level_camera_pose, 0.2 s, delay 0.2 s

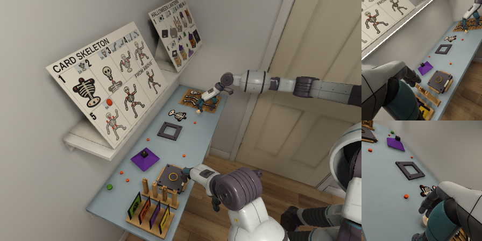R 210 893 1068, -1 100 -1, -99 -1 -15, 50, tips 22 22 153, 30 93 155, 6 93 154. L 96 662 338, 0 100 0, 63 0 -77, 119, tips 21 14 152, 30 -130 154, 6 -130 154. Base. Camera 958, 2 69 73, 100 -3 0
R553723517499600499401499485050t500500500i500500500m500500500 L524666334500600500563500423119t500500500i500500500m500500500 B500500500

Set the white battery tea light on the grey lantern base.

R549723519500600499401499485050
